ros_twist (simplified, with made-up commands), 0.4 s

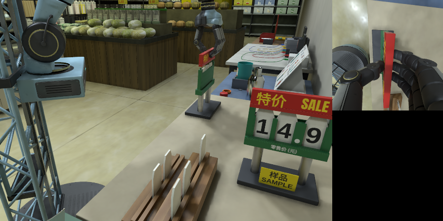R 718 21 273, 8 -8 -99, 74 -66 11, 10, tips 0 -17 175, 30 16 177, 0 16 177, -30 16 178. Camera 228 -975 466, 25 88 -40, 96 -28 0

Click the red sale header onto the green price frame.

twist: {linear: {x: 0.000, y: 0.000, z: -0.011}, angular: {x: 0.00, y: 0.00, z: 0.00}}
gripper: {position: 0.000}
thumb: {thumb_x: 0.000, thumb_y: 0.000, thumb_z: 0.000}
index: {index_x: 0.000, index_y: 0.000, index_z: 0.000}
middle: {middle_x: 0.000, middle_y: 0.000, middle_z: 0.000}
ring: {ring_x: 0.000, ring_y: 0.000, ring_z: 0.000}
